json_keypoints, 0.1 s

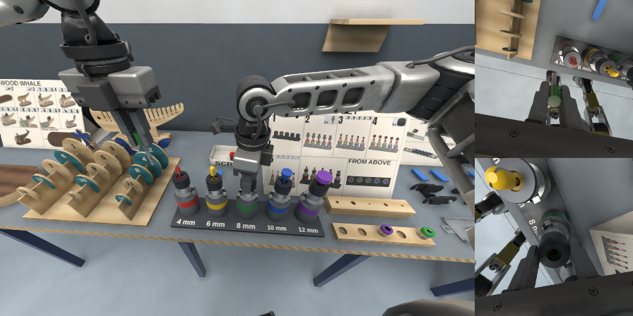R 372 -100 154, 0 0 -100, 89 -47 0, 41. L 410 112 287, 0 0 -100, -27 -96 0, 15. Base. Camera 122 -18 462, 73 -16 -66, -21 -98 0
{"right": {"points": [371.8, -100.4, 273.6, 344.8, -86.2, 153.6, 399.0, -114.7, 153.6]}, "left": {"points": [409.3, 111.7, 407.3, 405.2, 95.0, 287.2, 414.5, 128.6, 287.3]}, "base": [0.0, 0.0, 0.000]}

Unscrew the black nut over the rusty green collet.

{"right": {"points": [371.8, -100.3, 273.5, 362.5, -95.8, 153.5, 381.2, -105.1, 153.5]}, "left": {"points": [409.2, 111.6, 407.5, 407.1, 102.1, 287.5, 412.5, 121.4, 287.5]}, "base": [-0.2, 0.0, 0.000]}
